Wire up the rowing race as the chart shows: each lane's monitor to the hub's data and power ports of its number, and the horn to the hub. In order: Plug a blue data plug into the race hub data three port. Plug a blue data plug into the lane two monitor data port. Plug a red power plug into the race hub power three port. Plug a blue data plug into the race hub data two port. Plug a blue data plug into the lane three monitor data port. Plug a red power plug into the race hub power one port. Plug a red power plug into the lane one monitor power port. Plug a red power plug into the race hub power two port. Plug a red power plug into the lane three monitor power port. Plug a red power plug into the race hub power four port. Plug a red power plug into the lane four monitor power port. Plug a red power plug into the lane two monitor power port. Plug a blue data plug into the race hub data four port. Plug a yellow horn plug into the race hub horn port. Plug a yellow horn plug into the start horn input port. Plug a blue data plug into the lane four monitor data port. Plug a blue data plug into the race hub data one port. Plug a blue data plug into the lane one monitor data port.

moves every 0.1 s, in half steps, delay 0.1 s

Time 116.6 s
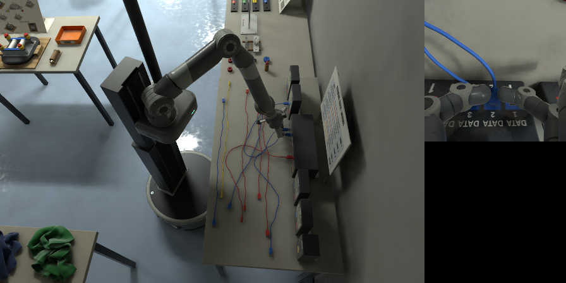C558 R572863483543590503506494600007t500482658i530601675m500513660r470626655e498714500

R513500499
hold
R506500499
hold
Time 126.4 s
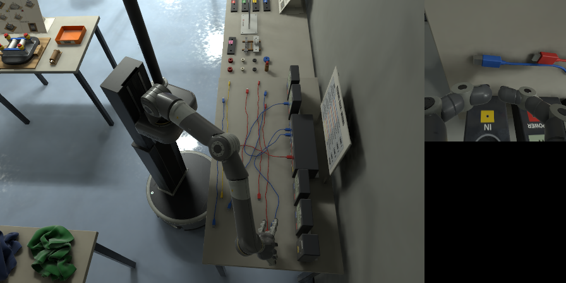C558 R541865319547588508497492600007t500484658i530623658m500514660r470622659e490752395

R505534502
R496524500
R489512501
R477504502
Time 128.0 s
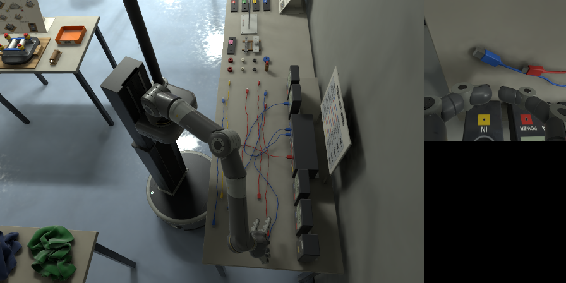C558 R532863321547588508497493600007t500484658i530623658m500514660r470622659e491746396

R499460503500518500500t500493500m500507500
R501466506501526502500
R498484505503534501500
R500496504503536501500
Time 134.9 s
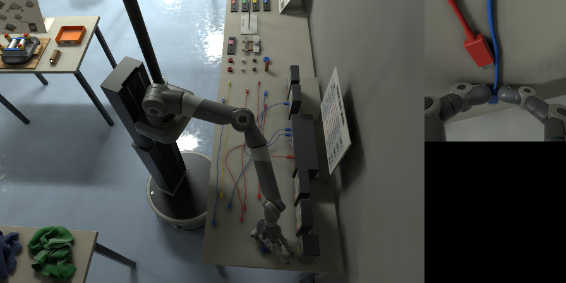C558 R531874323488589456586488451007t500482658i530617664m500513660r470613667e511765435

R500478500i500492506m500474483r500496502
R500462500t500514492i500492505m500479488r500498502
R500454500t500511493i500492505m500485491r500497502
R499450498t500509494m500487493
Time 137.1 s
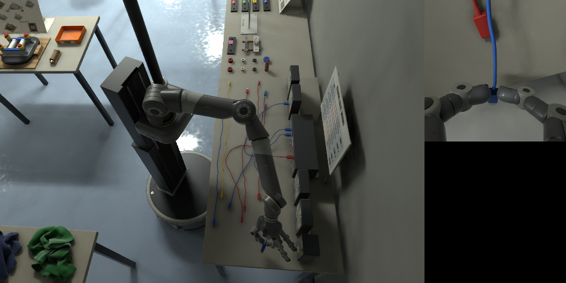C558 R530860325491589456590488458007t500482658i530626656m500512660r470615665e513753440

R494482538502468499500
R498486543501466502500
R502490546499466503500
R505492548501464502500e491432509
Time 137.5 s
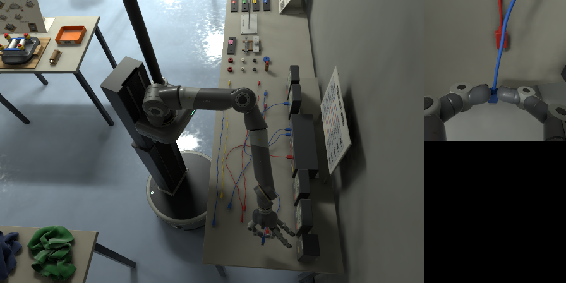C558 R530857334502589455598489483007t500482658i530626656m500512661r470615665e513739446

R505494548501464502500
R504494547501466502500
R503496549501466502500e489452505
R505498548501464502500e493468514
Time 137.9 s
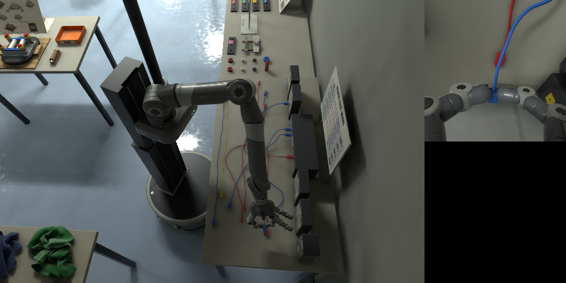C558 R531855345513589457599490509007t500482658i530626656m500512661r470615665e510726446

R507498548501464502500
R509500547501464502500
R511500548501464502500
R515498546498464501500
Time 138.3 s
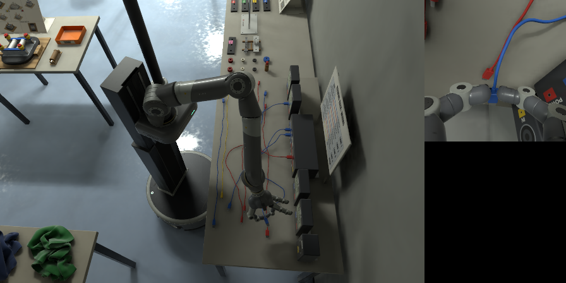C558 R534855356523590463593491536007t500482658i530626656m500512661r470615665e510723451

R519498544498464501500
R520500543500464500500e505510529
R525502544500466500500
R525502544500466500500
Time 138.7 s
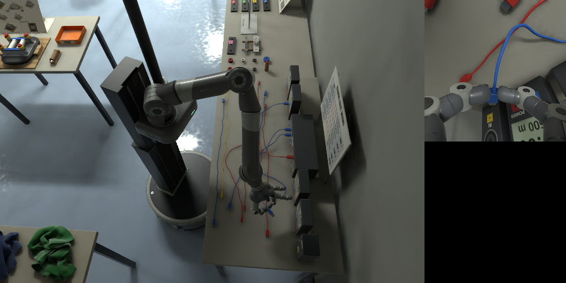C558 R539855366533589469579492560007t500482658i530626656m500512661r470615665e511724458

R525500544500464500500
R522500543500464500500
R519502544498466501500
R512502545498466501500e501508522
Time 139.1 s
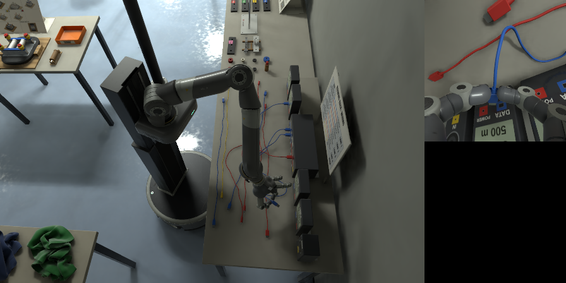C558 R544855376539589478560493580007t500482658i530626656m500512661r470615665e511725462

R508502545500464500500e501506517
R506502546500464500500e500502509
R505502544500466500500e500502513
R505502544500466500500
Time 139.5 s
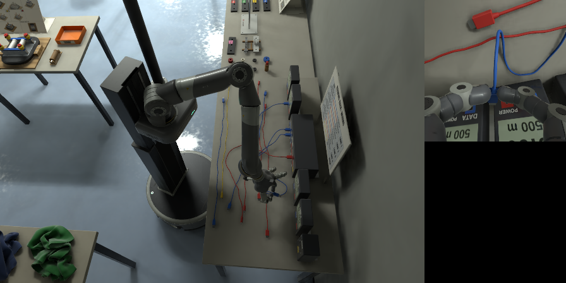C558 R546856386543589488539494592007t500482658i530626656m500512661r470615665e511726465

R505504544500466500500
R512514539500468500500
R520524533500472500500
R526530523500480500500
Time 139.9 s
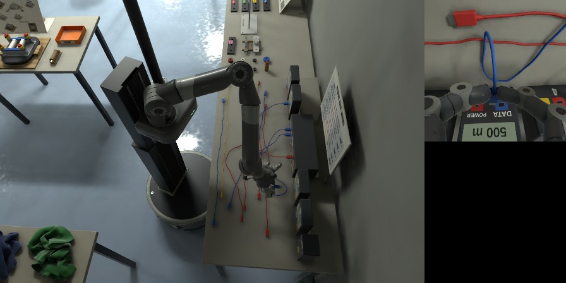C558 R549859396545590499512495599007t500482658i530626656m500512661r470615665e511728467

R527530514500488500500
R515520504
R504506500
hold
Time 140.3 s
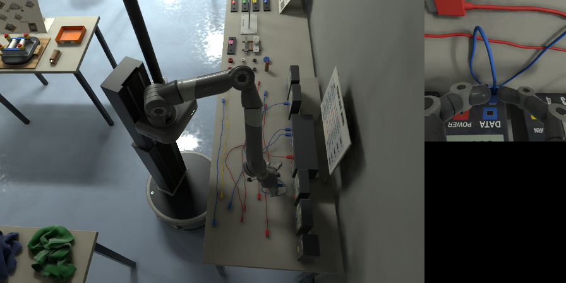C558 R553863398544590502507495600007t500482658i530626656m500512661r470615665e512732467

hold
R518500496499500498500
R535498495501502497500e502510504
R538500496e503514501
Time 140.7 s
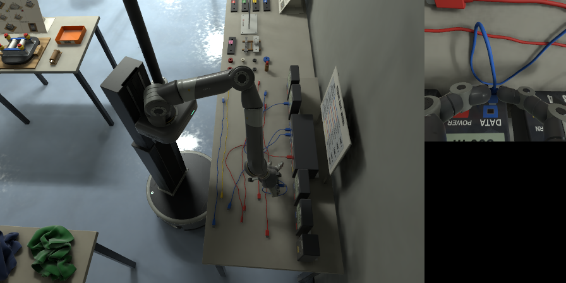C558 R556863397545589501507495600007t500482658i530626656m500512661r470615665e513733467

R536500496e502508499
R529498495497500499500e501504497
R521498497e500502500
R517500499e501504497
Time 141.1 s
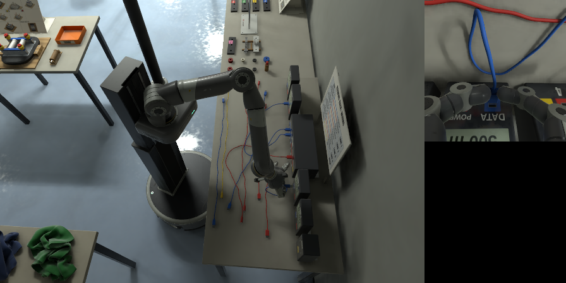C558 R563863396546589501508495600007t500482658i530626656m500512661r470615665e513735466

R514500498e501504497
R513500499e501504497
R511498499e500500500
R509500500e500500500
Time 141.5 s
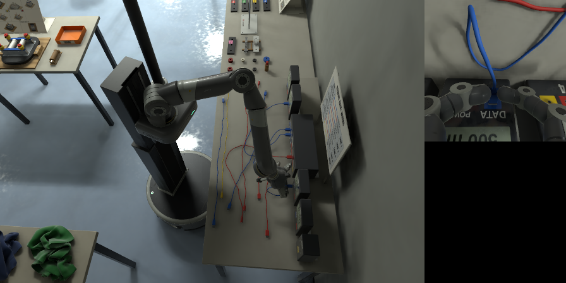C558 R565863396545589501508495600007t500482658i530626656m500512661r470615665e513735466

Re500502500
hold
hold
R509498500
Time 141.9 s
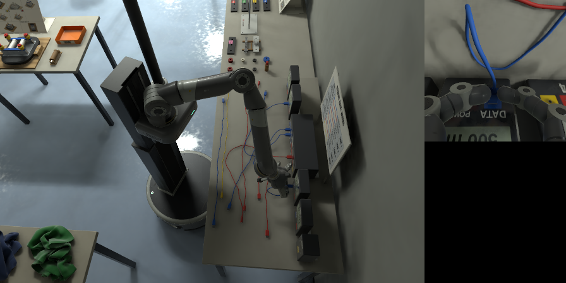C558 R565863396546589500508496600007t500482658i530626656m500513661r470615665e513735466

R515498499
R517500499
R518500500
R520500500
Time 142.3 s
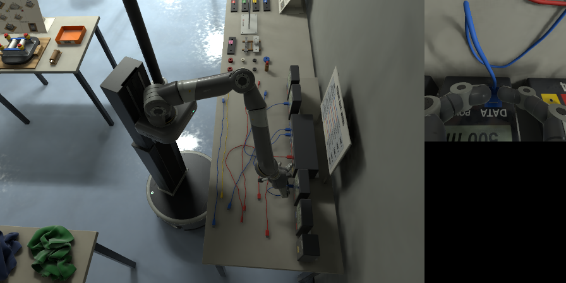C558 R567863396545589501508496600007t500482658i530626656m500513661r470615665e513736466

R522500499r500506495
R520500500r500506495
Rr500506495
R510500502r500506495
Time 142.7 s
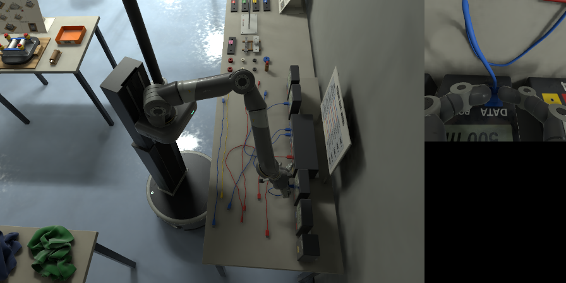C558 R567863395545589501506496600007t500483658i530626656m500513661r470617664e513736465

R504498503r500506495
Rr500506495
R503500501
hold
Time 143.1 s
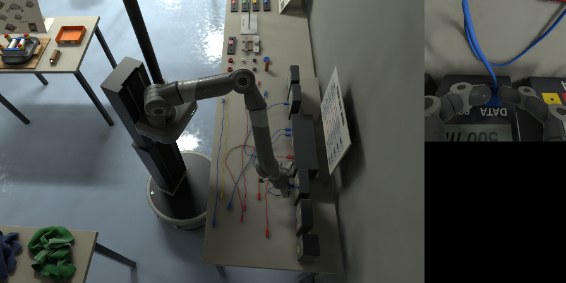C558 R567863396546589501507496600007t500482658i530626656m500513661r470622659e513736465

Rr500506495
Rt500506496m500489494r500501499
R501500502t500502499m500496498
R499500503t500499500m500501500r500498502
R496498502m500501500r500498502
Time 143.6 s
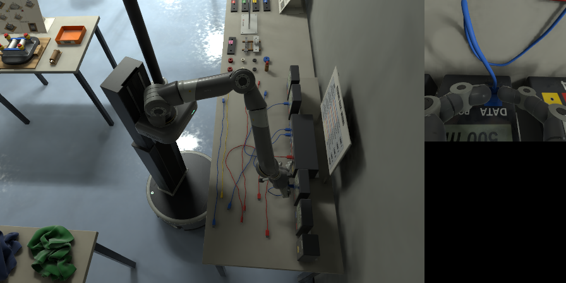C558 R567863396546589501507496600007t500482658i530626656m500513661r470624657e513735465

R492494502m500501500
R481478498m500499500
R471460494e494468505
R458450476t500502500m500501500r500501500e492462493
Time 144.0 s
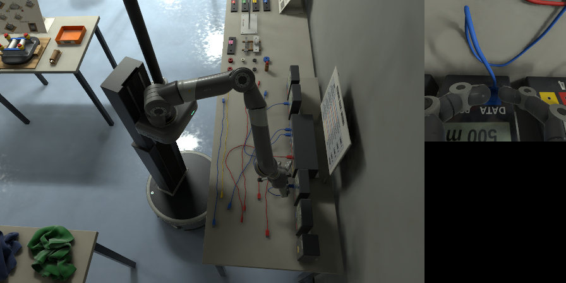C558 R565861396546589500508496600009t500482658i530626656m500514661r470623659e513733466

R450454455502498499500i500499501m500501500r500501499e494466468
R450472431503496501500r500502498e498486444
R454492418503494501500r500505496e501506427
R459504413502494499500e501518418
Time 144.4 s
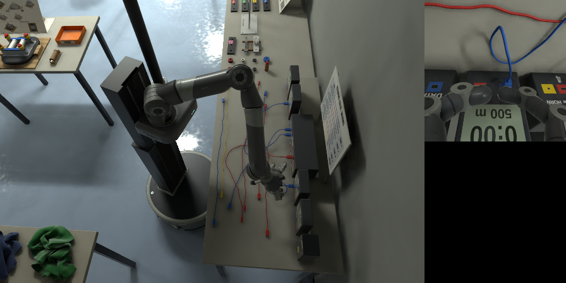C558 R554851384546589502505495600007t500483658i530625656m500514661r470621660e511727456

R463508411502496499500r500503497e498520415
R463508411502496499500e494524417
R461510412502496499500
R464510413502496499500
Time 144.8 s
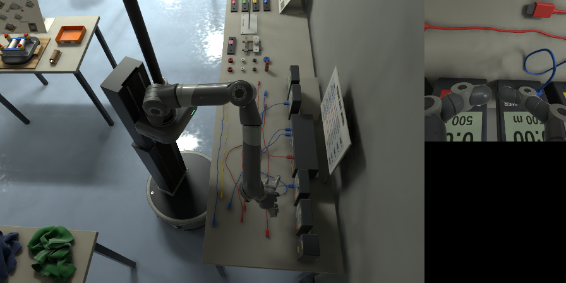C558 R545853365546589505501493600007t500483658i530625657m500514661r470624657e510732437

R466514414501496497500
R474522422501496497500
R485530434500496500500e483544440
R497534455500498500500e488544461
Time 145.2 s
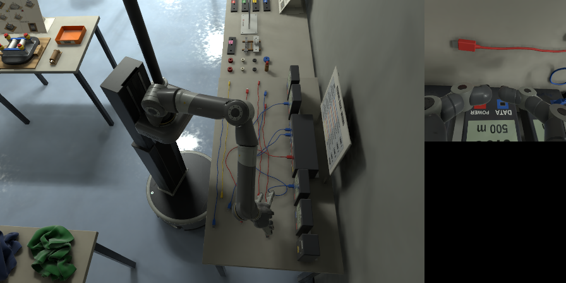C558 R538857347547588508498492600007t500483658i530625657m500514661r470625657e505740420

R503534474
R504520489
hold
hold
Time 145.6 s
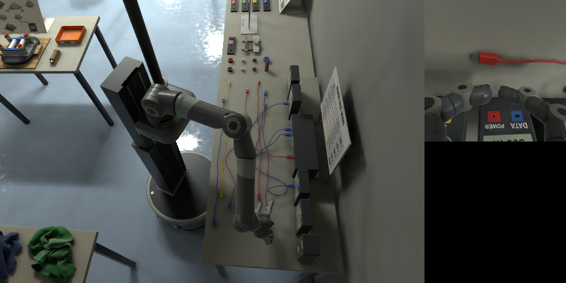C558 R539863341547588509497492600007t500483658i530625657m500514661r470625657e504745416

hold
hold
R514522496
R524542495
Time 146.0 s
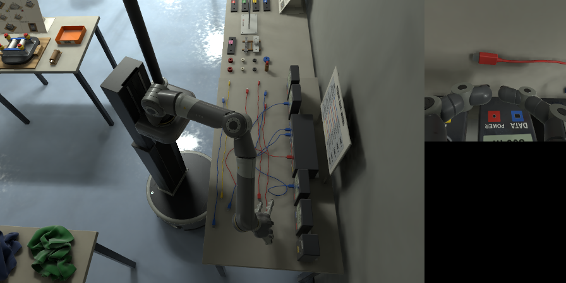C558 R539863342547588508497492600007t500483658i530625657m500514661r470625657e504745416

R517546499
R504536500
R496522500
R489512501
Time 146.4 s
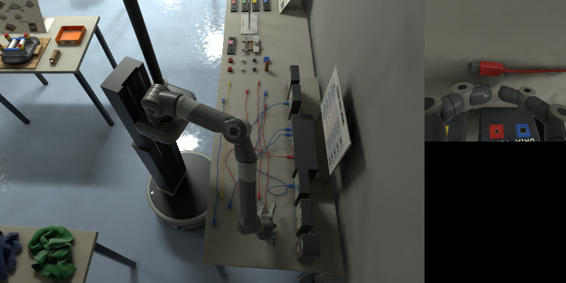C558 R542872341547588509497492600007t500483658i530625657m500514661r470625657e503753414

R475504503
R461498505
R472488502
R491476500
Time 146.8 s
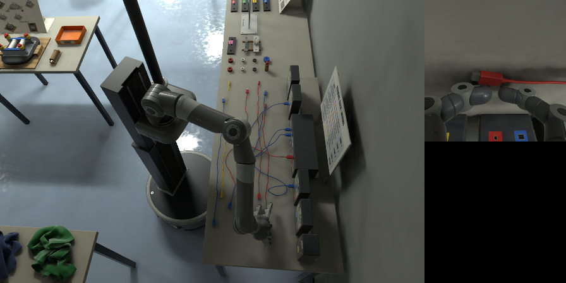C558 R536873342547588508497492600007t500483658i530625657m500514661r470625657e503751414

R500458500e506476513
R500448500e505466515
R500464500
hold
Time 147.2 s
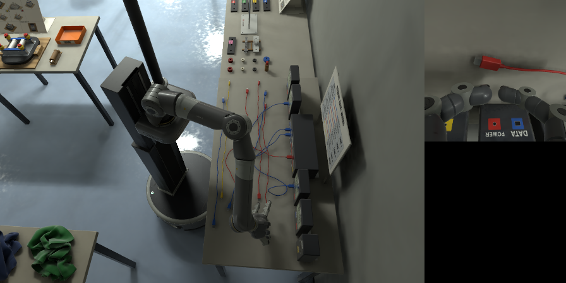C558 R536864342547588508497492600007t500483658i530625657m500514661r470625657e504745416

hold
hold
R499478503500508500500t500496500m500504499
R497460504500516500500t500493500m500507499
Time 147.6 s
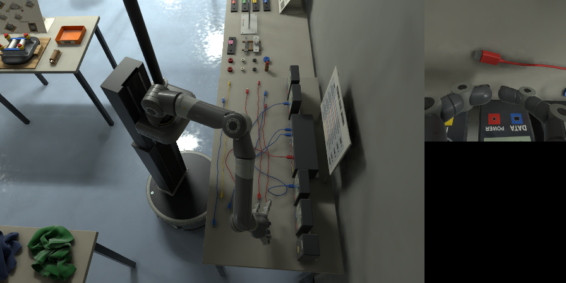C558 R536863342547588508498492600007t500483658i530625657m500514661r470625657e504743417

R498466505500524500500
R496486506501532502500m500504500
R498496505501534502500
R499500507500534500500
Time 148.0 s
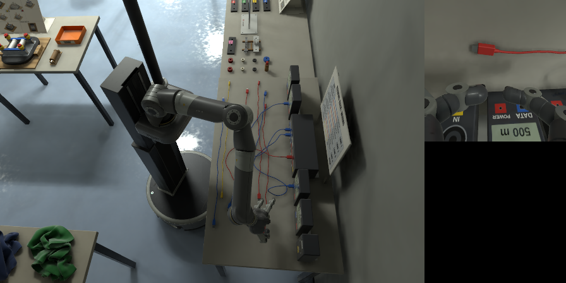C558 R535857342547588500516492598020t500477658i530625657m500520660r470625657e506738422

R498502505500534500500e513492536
R498504505501532502500
R498504505501532502500
R499504507500534500500
